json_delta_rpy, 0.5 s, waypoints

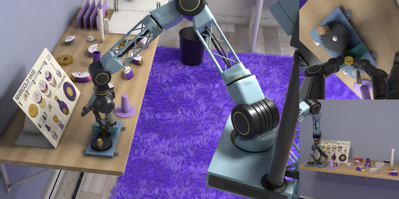R 701 0 77, -1 -1 -100, 90 -44 0, 22, tips 0 -24 176, 30 119 162, 0 21 178, -30 122 159. Base. Camera -52 1368 1388, 29 -74 -60, -93 -36 0

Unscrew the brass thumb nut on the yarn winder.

{"arm": {"position": {"x": 0.1, "y": 0.2, "z": -0.1}, "rotation": {"roll": 0.3, "pitch": 0.0, "yaw": 50.1}, "grip": 0.04, "thumb": {"thumb_x": 0.0, "thumb_y": 13.3, "thumb_z": -4.2}, "index": {"index_x": 0.0, "index_y": -15.0, "index_z": 10.0}, "middle": {"middle_x": 0.0, "middle_y": -18.1, "middle_z": -7.2}, "ring": {"ring_x": 0.0, "ring_y": -16.0, "ring_z": 11.2}}}
